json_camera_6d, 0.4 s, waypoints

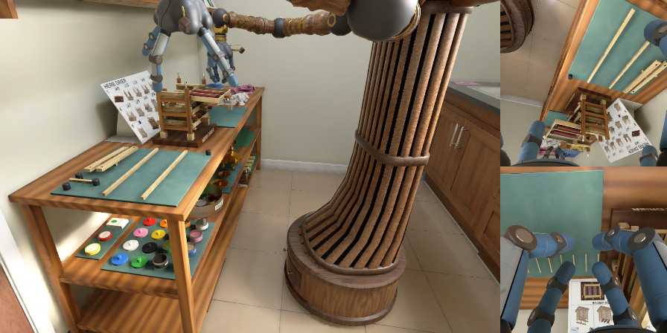R -151 -451 1507, -4 90 44, -83 22 -51, 39, tips 0 -29 178, 29 0 179, 0 29 179, -29 0 179. L -162 -242 752, -7 76 65, -54 52 -66, 180, tips 0 100 179, 146 0 157, 0 -99 179, -146 0 158. Base. Camera 1302, 0 -90 -44
{"right": {"position": [-0.151, -0.451, 1.507], "rotation": [0.549, 0.389, -0.740, -0.835, 0.216, -0.506], "gripper": 0.039, "thumb": [0.000, -0.029, 0.178], "index": [0.029, 0.000, 0.179], "middle": [0.000, 0.029, 0.179], "ring": [-0.029, 0.000, 0.179]}, "left": {"position": [-0.162, -0.242, 0.752], "rotation": [0.839, 0.395, -0.374, -0.540, 0.520, -0.661], "gripper": 0.180, "thumb": [0.000, 0.100, 0.179], "index": [0.146, 0.000, 0.157], "middle": [0.000, -0.099, 0.179], "ring": [-0.146, 0.000, 0.158]}, "base": [0.000, 0.000, 0.000]}

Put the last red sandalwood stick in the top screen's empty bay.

{"right": {"position": [-0.202, -0.453, 1.641], "rotation": [0.559, 0.383, -0.736, -0.829, 0.228, -0.511], "gripper": 0.039, "thumb": [0.000, -0.029, 0.178], "index": [0.028, 0.000, 0.179], "middle": [0.000, 0.029, 0.179], "ring": [-0.029, 0.000, 0.179]}, "left": {"position": [-0.162, -0.242, 0.752], "rotation": [0.839, 0.395, -0.374, -0.540, 0.521, -0.661], "gripper": 0.180, "thumb": [0.000, 0.100, 0.179], "index": [0.146, 0.000, 0.157], "middle": [0.000, -0.100, 0.179], "ring": [-0.146, 0.000, 0.158]}, "base": [0.000, 0.000, 0.000]}
